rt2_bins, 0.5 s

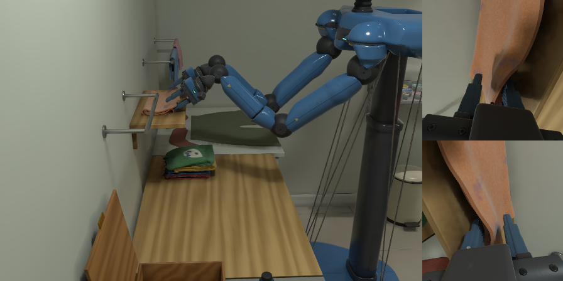R 778 -135 382, 85 1 -53, 53 0 85, 34. L 777 58 382, 85 0 -53, -53 0 -85, 34. Base. Camera 659 1715 901, -2 -92 -38, -100 3 -1

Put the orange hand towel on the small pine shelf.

0 99 127 135 129 132 128 162 99 128 135 128 131 128 164 128 128 128
